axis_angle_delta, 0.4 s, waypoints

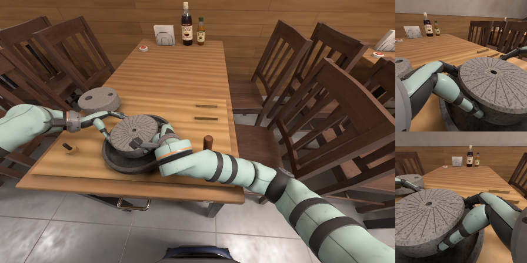R 532 146 68, 21 67 -71, 96 -28 2, 81, tips 18 -18 100, 22 87 105, 3 90 105. L 567 271 68, -18 -69 -70, -96 27 -2, 81, tips 18 17 101, 22 -87 105, 4 -90 105. Base. Head 0 31. Camera 265 3 441, 62 0 -78, 0 -100 0

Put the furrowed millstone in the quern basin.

right position: -0.6 -2.0 1.3; rotation: 0.80 0.60 0.08 0.3; gripper: 4.7; thumb: 1.1 3.3 0.6; index: 0.1 -2.3 0.3; middle: 0.0 0.0 0.0
left position: 0.6 2.2 1.3; rotation: 0.05 0.23 -0.97 0.7; gripper: 4.8; thumb: 1.1 -3.4 0.6; index: 0.1 1.9 0.3; middle: 0.1 0.1 0.0
base: 0.0 0.0 0.1
head: 0.2 0.0
